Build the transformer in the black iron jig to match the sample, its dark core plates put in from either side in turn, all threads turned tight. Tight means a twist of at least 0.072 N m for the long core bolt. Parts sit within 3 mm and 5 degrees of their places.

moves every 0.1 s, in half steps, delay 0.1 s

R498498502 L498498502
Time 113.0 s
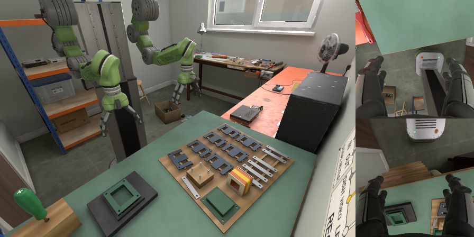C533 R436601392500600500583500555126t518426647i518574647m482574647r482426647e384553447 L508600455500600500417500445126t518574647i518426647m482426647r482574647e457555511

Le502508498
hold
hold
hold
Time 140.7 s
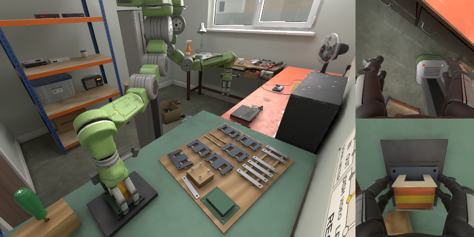C533 R450620327500600500573500432102t518440647i518558647m482558647r482440646e463562403 L590636558500600500479500402126t518574647i518426647m482426647r482574647e513582564

R500498502t500497500
hold
hold
hold
R498484502
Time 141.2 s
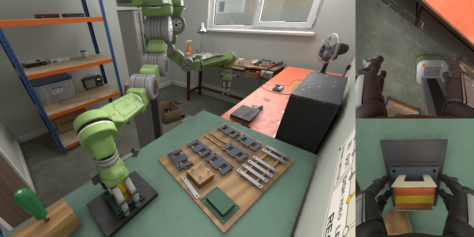C533 R450620327501600500573500432109t518437647i518562647m482563647r482437646e463562402 L590636558500600500479500402126t518574647i518426647m482426647r482574647e513582564

R498460502
R507432507
R527408512500502500500
R557418519
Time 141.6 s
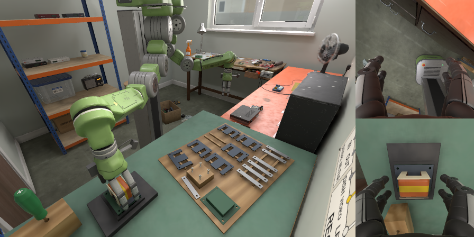C533 R451610327500600500573500432109t518437647i518562647m482563647r482437646e464560403 L590636558500600500479500402126t518574647i518426647m482426647r482574647e513582564

R592452528502504500500
R615486537502504500500
R623506539502504500500
R623514539502504498500
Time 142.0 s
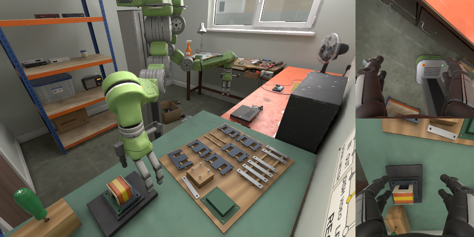C533 R471602333500600499571500430109t518437647i518562647m482563647r482437646e472559407 L590636559500600500479500402126t518574647i518426647m482426647r482574647e513582564

R623514539502506498500
R621514539
R619514539500504500500e550516523
R621514539500504498500e550512521
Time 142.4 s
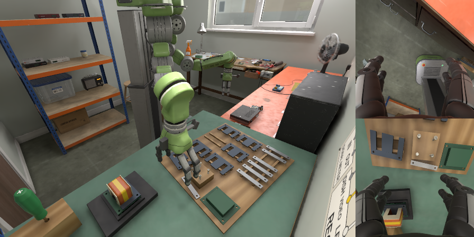C533 R498605341500600500569500427109t518437647i518562647m482563647r482437646e484565413 L590636558500600500479500402126t518574647i518426647m482426647r482574647e513582564

R621512539500504498500
R621512539500504498500
R619512537500504498500
R619514537500504500500
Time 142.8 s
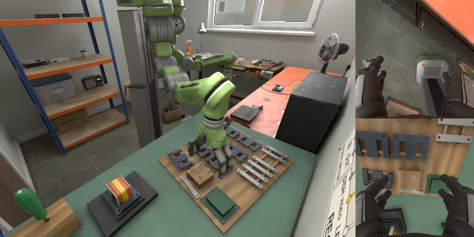C533 R528609350500600500566500425109t518437647i518562647m482563647r482437646e498568417 L590636558500600500479500402126t518574647i518426647m482426647r482574647e513582564

R619514539500504500500
R621512539498504498500
R619512539498504498500
R619512539500504498500
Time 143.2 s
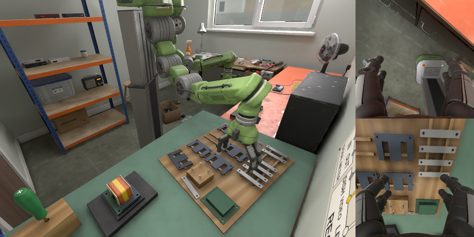C533 R551612356499600500564501423109t518437647i518562647m482563647r482437646e508569418 L590636558500600500479500402126t518574647i518426647m482426647r482574647e513582564

R619512539500504498500
R617510537498504498500
R613510536498504498500
R592514530498504496500
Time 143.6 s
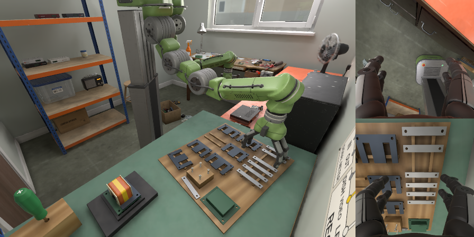C533 R577615364498600501561501421109t518437647i518562647m482563647r482437646e522564419 L590636558500600500479500402126t518574647i518426647m482426647r482574647e513582564

R558520519
R527520510
R508508505
hold
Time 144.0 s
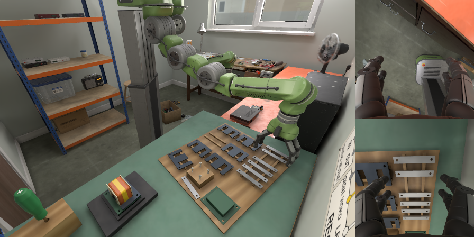C533 R589619368499600500560500420109t518437647i518562647m482563647r482437646e531559419 L590636559500600500479500402126t518574647i518426647m482426647r482574647e513582564

R496498500
hold
hold
hold
hold
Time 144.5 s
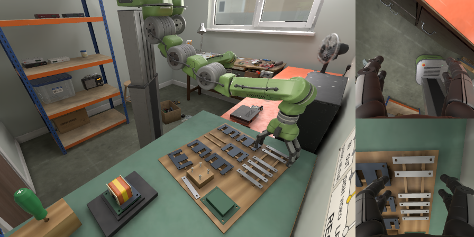C533 R589619367500600500560500420109t518437647i518562647m482563647r482437646e531559419 L590636559500600500479500402126t518574647i518426647m482426647r482574647e513582564

hold
R496496502
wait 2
R498498504
Rt500503500i500498500m500498500r500504501
Rt500505500i500496500m500496500r500506501
